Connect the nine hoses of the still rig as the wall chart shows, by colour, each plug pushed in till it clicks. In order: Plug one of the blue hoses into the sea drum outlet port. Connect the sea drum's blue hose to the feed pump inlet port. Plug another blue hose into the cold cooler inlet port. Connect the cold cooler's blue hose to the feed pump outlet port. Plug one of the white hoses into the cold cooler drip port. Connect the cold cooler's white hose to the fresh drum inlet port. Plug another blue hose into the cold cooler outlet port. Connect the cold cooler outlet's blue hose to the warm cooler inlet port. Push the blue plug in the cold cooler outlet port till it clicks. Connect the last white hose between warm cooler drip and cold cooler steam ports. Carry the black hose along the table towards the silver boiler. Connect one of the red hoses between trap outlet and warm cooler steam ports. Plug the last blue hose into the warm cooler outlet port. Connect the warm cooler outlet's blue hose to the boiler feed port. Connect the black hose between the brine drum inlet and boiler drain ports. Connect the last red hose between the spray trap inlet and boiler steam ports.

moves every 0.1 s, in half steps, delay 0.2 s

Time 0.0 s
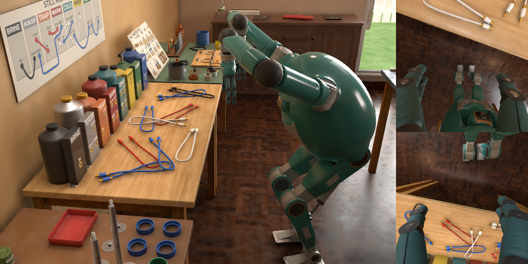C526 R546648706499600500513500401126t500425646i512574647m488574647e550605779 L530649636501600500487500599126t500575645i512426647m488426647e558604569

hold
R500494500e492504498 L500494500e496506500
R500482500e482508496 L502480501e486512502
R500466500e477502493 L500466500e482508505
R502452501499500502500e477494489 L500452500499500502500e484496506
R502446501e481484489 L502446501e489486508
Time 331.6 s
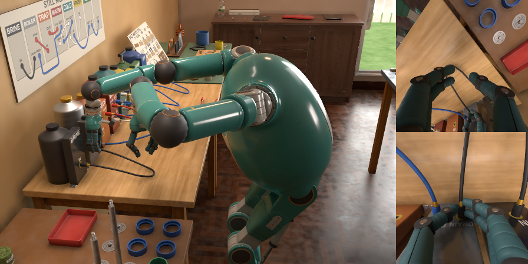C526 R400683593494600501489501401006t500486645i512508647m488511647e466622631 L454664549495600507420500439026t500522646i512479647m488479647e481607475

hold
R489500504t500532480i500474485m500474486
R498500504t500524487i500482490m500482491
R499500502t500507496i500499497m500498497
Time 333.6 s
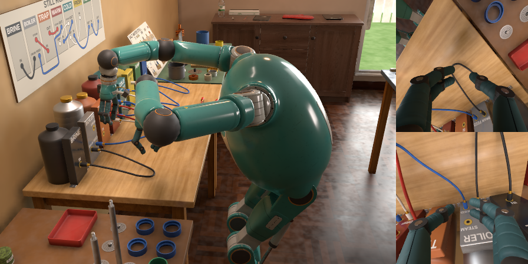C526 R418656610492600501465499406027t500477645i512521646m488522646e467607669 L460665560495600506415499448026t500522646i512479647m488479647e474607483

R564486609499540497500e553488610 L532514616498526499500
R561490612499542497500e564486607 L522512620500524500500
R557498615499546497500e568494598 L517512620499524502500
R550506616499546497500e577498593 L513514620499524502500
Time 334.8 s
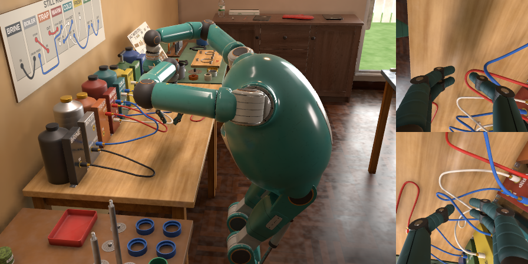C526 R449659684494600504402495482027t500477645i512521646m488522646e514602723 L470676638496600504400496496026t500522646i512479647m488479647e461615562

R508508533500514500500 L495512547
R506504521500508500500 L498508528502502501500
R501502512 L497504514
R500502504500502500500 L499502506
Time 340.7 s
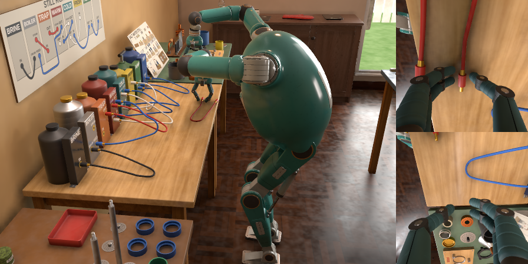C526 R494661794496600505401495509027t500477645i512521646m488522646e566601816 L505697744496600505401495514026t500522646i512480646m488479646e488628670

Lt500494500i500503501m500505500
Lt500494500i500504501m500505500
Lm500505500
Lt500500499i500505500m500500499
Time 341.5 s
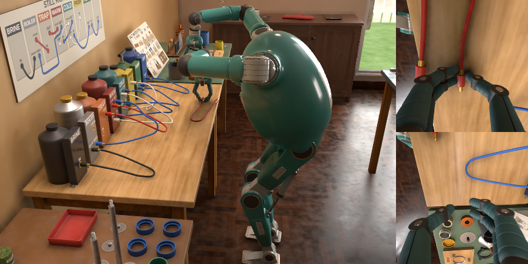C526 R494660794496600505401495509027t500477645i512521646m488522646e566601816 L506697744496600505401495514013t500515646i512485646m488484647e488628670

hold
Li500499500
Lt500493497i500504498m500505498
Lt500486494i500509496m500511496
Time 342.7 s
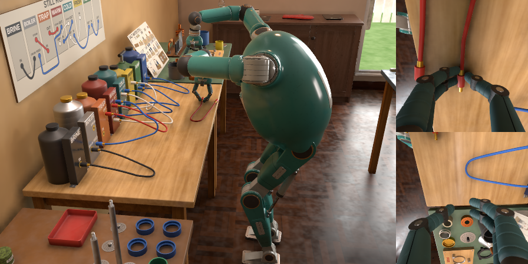C526 R494661794496600505401495509027t500477645i512521646m488522646e566601816 L505696744496600505401495513008t500512644i512489645m488486646e488627669

R504504487 L456454445500468500500e467470444
R510508471 L444458450500460500500
R516512450 L434460457500454500500
R523520431 L433464460499452497500
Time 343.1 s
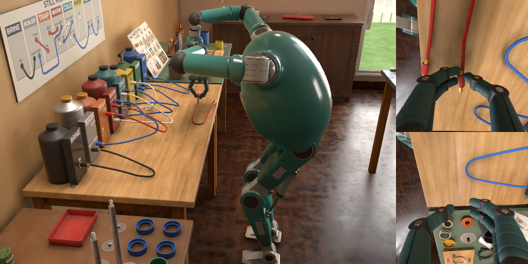C526 R494661792496600505401495509027t500477645i512521646m488522646e566601816 L497686732494600505400494494007t500512644i512489646m488486646e480620656

R526522419 L433462460501452498500
R528524416 L432462458500452500500
R525524417 L434464457497454501500
R523526418498502499500 L435464455497454501500
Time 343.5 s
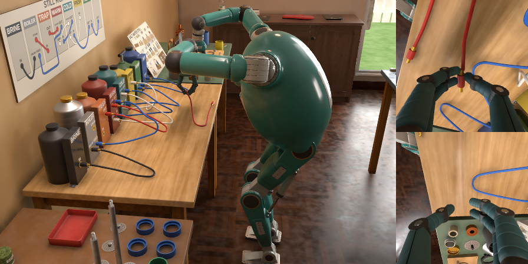C526 R499665777495600506401495509027t500477645i512521646m488522646e562603816 L482677723494600503409496459007t500512644i512489646m488486646e476616646

R518528418e443514485 L437464456500456500500e493472459
R514530416 L439464457500456500500
R510530416500500500500 L450470462500462500500
R506532419 L459478469500470500500
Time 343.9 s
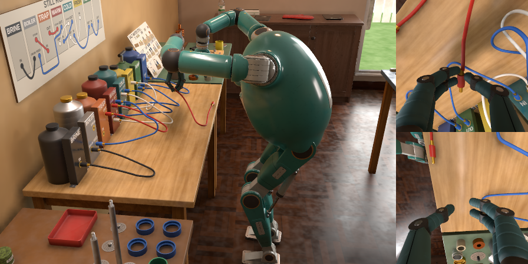C526 R504671758495600506401495510027t500477645i512521646m488522646e550607813 L468669713493600500429495430007t500512644i512489646m488486646e475610638

R503528430 L470482479500480500500
R502524445 L482488487500488500500
R501516461 L492494494
R501510476 L496498498499498502500
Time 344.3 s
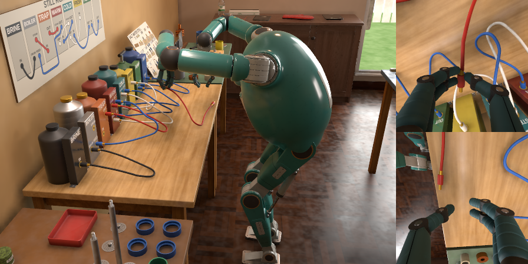C526 R505677743495600506401495510027t500477645i512521646m488522646e538612808 L460665707493600499444495417007t500512644i512489646m488486646e475609634

R500506487
hold
hold
hold
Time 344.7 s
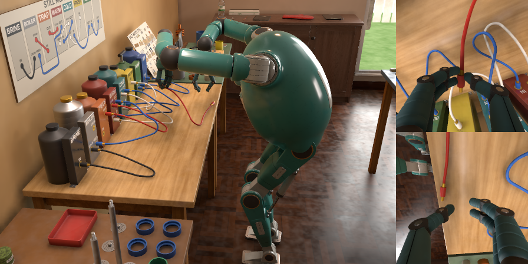C526 R505680736495600506401495510027t500477645i512521646m488522646e532615804 L459664707493600498446495416007t500512644i512489646m488486646e475608634

R509504495500502500500t500502500i500499500m500499500
R517510488500506500500t500509497i500493498m500494498 L500500500501500498500
R529518481501514498500t500502499i500499500m500499500
R537526474501520498500t500510497i500493498m500493498
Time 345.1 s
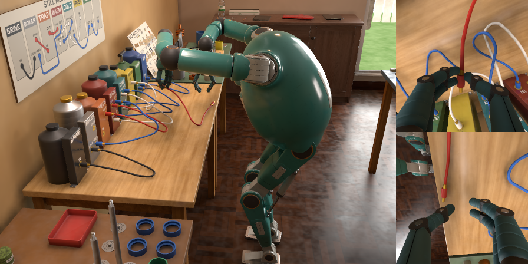C526 R507681735495600506401495512024t500480645i512520646m488521646e531616803 L459664707493600498446495416007t500512644i512489646m488486646e475608634

R538534472500524500500t500497501i500501501m500500501
R533540478500524500500t500503500i500498500m500498500e481526484
R520546486498518499500t500495502i500503501m500502501
R507546495498510499500i500502501
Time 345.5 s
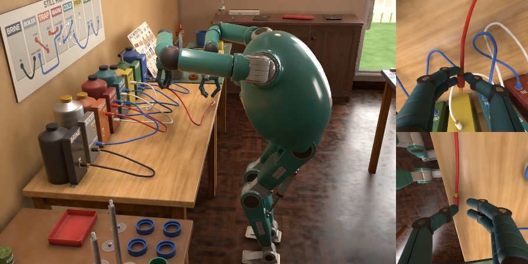C526 R515688730497600507404495529017t500483644i512517646m488518646e526621800 L459664707493600499446495416007t500512644i512489646m488486646e475609634

R501536498500506500500
R500522500m500501501
R500512500
R500506500
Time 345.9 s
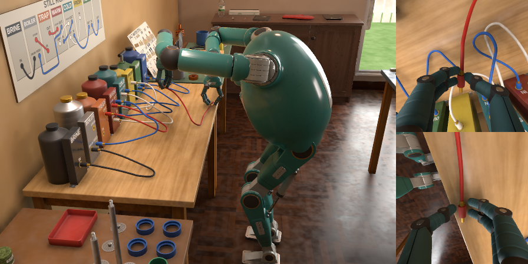C526 R516696729497600507406495534021t500481645i512519647m488519646e526627799 L459664707493600499446495416007t500512644i512489646m488486646e475609634

hold
hold
R500502500
R500504500t500499501
R500500500
Rt500498501
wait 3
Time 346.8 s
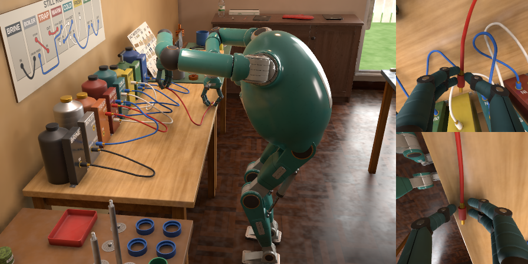C526 R516697729497600506406495534021t500480646i512519647m488519647e526627799 L459664707493600499446495416007t500512644i512489646m488486646e475609634

hold
R500502500t500502500i500498500m500497500
R500504500t500505500i500495500m500495500
Rm500495500
Rt500505500i500495500m500495500
Rt500505500i500495500m500494500
Rt500505500i500495500m500499500
Rt500500499i500495500
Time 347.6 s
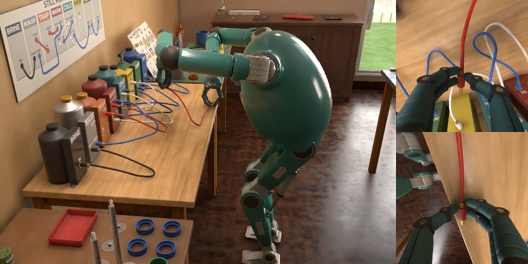C526 R516697729498600506406496534013t500484646i512514647m488514647e526627799 L459664707493600499446495416007t500512644i512489646m488486646e475609634

Rt500500499i500495500
Rt500508497i500495498m500492497
Rt500516494i500490495m500487495
Rt500522491i500486493m500483493
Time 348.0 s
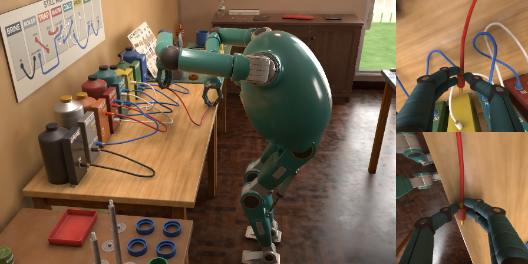C526 R516697729497600506406495534011t500484645i512510647m488514647e526627799 L459664707493600499446495416007t500512644i512489646m488486646e475609634

hold
hold
Rt500517492i500488494m500485494
Rt500509496i500495497m500492497
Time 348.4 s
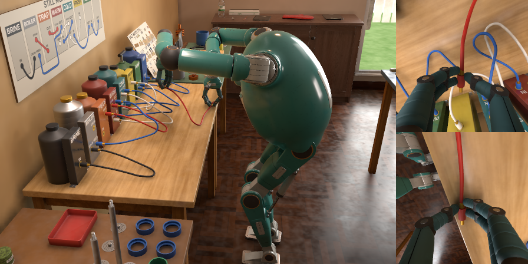C526 R516697729497600506406495534008t500487645i512510646m488513647e526628799 L459664707493600499446495416007t500512644i512489646m488486646e475609634

Rt500499499i500504499m500501499
Rt500496500i500506500m500504500
Rt500496501i500506501
Rt500496501m500503500
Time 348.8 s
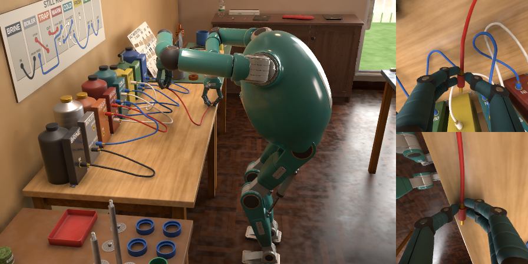C526 R516697729497600506406495534011t500485644i512513646m488515647e526628799 L459664707493600499446495416007t500512644i512489646m488486646e475609634

R501502503t500495502m500501500
R502502505i500501500
R502502505
hold
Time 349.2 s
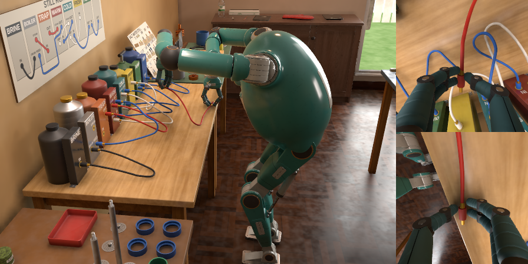C526 R516697730497600506406495534016t500484645i512516647m488517647e526627799 L459664707493600499446495416007t500512644i512489646m488486646e475609634

Rt500496501m500499500
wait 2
Rt500503501i500495500m500495500
R502506501m500495500
Rt500504500i500495500m500495500
Rt500499500i500495500m500499500
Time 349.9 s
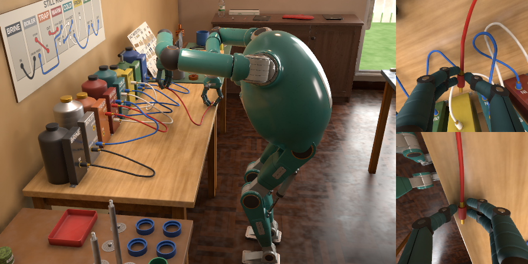C526 R516697730497600506406495534016t500483645i512516647m488516647e527627799 L459664707493600499446495416007t500512644i512489646m488486646e475609634

R498506504t500499500i500495500m500500499
Rt500507498i500495498m500493498
Rt500515494i500490495m500488495
Rt500521491i500487493m500484493
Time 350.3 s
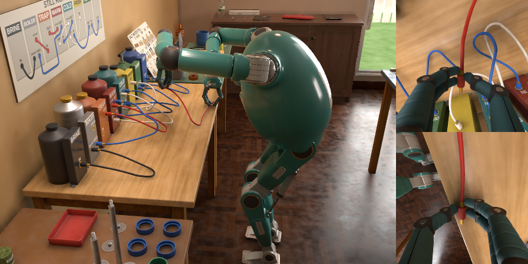C526 R516697730497600506406495534012t500484645i512511647m488514647e527627799 L459664707493600499446495416007t500512644i512489646m488486646e475609634

hold
hold
hold
R496490503500498500500t500523488i500483492m500481491
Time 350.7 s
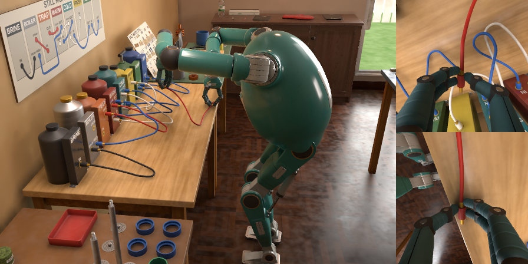C526 R516697730497600506406495534008t500486645i512510646m488512646e527627799 L459664707493600499446495416007t500512644i512489646m488486646e475609634

R494472504500494500500t500525487i500482491m500480491
R486450502500480500500
R474434498500464500500 L501500498
R464432496501450498500 L502498487500496500500
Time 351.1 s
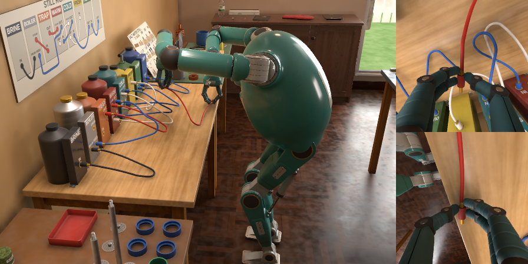C526 R514691730497600506404496527007t500487645i512510646m488513646e527623800 L459664707493600499446495416007t500512644i512489646m488486646e475609634

R458436495501440498500 L502494474501490498500
R453444492501438498500 L503490457501484498500
R450448489500438500500 L506490443503480499500
R445454484500438500500 L507490436503478499500
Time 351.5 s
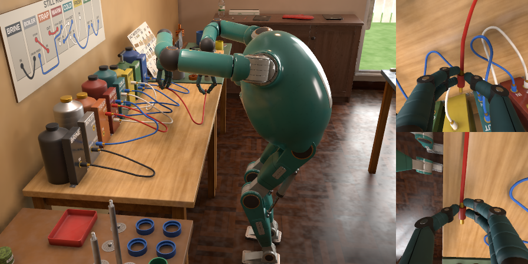C526 R505677729496600505401497485007t500487645i512510646m488513646e525614799 L459663701494600499452496412007t500512644i512489646m488486646e474608628

R441460480501436498500e477478475 L508490437501478498500
R435464477501436498500 L510492438501478498500
R434468476500438500500 L513494437503478499500
R434472475500438500500 L516498436503478499500
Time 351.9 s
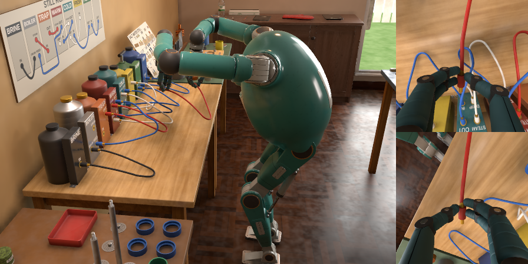C526 R492667725496600503419498441007t500487645i512510646m488513646e520610793 L461660687494600499467498405007t500512644i512489646m488486646e475607614

R436474476502442501500 L516498439501478498500e515492438
R448480479502454501500 L514500444501480498500e517490444
R461486485502464501500 L513500451501482498500
R474490489500476500500 L511500463501486498500
